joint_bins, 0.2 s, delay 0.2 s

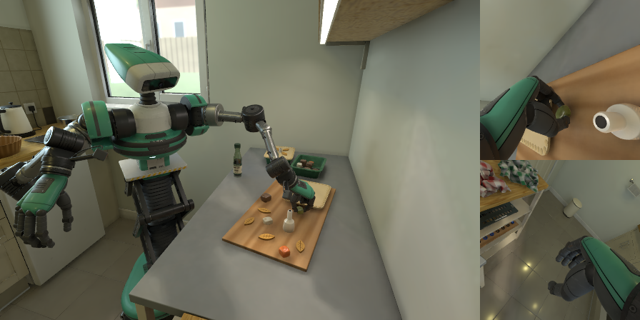R joints 51 54 -24 113 35 -109 61, 521 -349 177, 0 -1 -100, 78 -63 0, 40, tips 15 19 124, 21 74 125, 4 74 126, -12 75 122, -27 77 109. L joints 102 37 -115 67 64 -86 86, 608 372 38, -25 16 -95, -54 -84 0, 8, tips 15 -29 124, 16 -62 125, 7 -43 68, -9 -40 60, -21 -39 54. Torso joints 241. Base. Camera 1139 -245 540, -78 51 -36, 55 84 0

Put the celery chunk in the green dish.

128 128 128 128 128 128 128 106 128 128 128 128 128 128 128 128 128 128 128 128 128 128 128 139 157 127 158 120 129 120 0 128 128 128 128 128 128 128 128 128 128 128 128 128 128 128 128 128 128 128
